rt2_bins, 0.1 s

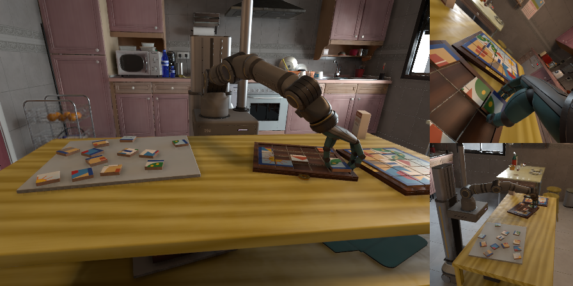R 625 262 849, 1 7 -100, 30 95 7, 41, tips 12 11 105, 18 65 106, 3 65 105. Base. Camera 1129 -132 1095, -94 12 -33, 12 99 2

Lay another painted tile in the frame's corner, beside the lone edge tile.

0 128 128 128 128 128 128 172 128 128 128 128 128 128 128 128 128 128 128 128
